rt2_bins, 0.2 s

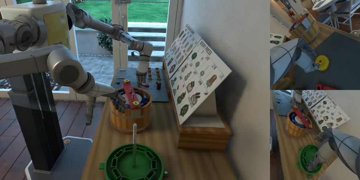R 461 -408 1056, 0 0 -100, 68 73 0, 104, tips 9 -10 133, 25 112 135, 6 113 135, -11 113 131. L 520 175 869, 0 0 -100, 4 100 0, 18, tips 15 -27 134, 17 -74 135, 6 -47 81, -11 -43 72. Base. Camera 637 -931 1463, -11 86 -50, 99 14 2

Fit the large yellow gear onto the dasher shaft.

0 128 128 128 128 128 128 0 128 128 128 128 128 128 128 128 128 128 128 128 128 127 128 128 128 128 211 128 128 128 128 128 128 128 128 128 128 128 128 128 128 128
